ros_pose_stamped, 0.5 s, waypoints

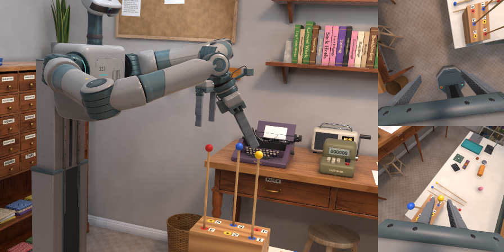R 800 -224 422, 44 23 -87, 47 -88 0, 39. L 509 118 404, 0 0 -100, 0 -100 0, 128. Camera 1140 -1490 705, -39 90 -19, 91 41 5
right_pose: {position: {x: 0.7998, y: -0.2241, z: 0.4218}, orientation: {x: -0.937, y: -0.234, z: -0.251, w: 0.062}}
right_gripper: {position: 0.0386}
left_pose: {position: {x: 0.5087, y: 0.1185, z: 0.4039}, orientation: {x: -1.000, y: 0.000, z: 0.001, w: 0.000}}
left_gripper: {position: 0.1280}

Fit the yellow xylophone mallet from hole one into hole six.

right_pose: {position: {x: 0.8229, y: -0.2120, z: 0.3209}, orientation: {x: -0.937, y: -0.234, z: -0.251, w: 0.062}}
left_pose: {position: {x: 0.5088, y: 0.1184, z: 0.4038}, orientation: {x: -1.000, y: 0.000, z: 0.000, w: 0.000}}
